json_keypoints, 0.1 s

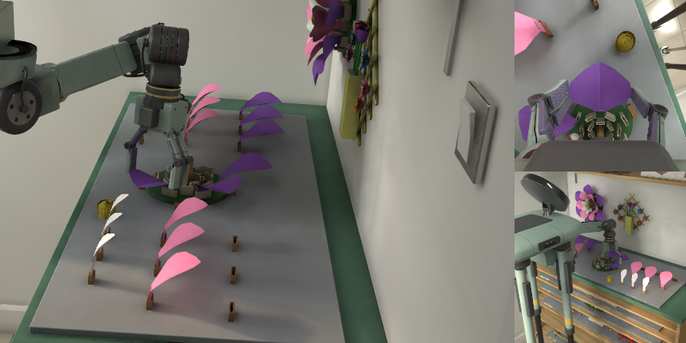R 531 -98 82, -6 -11 -99, -86 51 0, 98. Base. Camera 668 -1512 695, 4 92 -39, 100 -1 8
{"arm": {"points": [538.4, -84.4, 200.8, 581.2, -128.2, 82.0, 480.1, -67.6, 81.6]}, "base": [0.0, 0.0, 0.000]}

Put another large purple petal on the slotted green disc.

{"arm": {"points": [538.3, -84.3, 201.0, 583.3, -129.3, 82.2, 477.9, -66.2, 81.9]}}
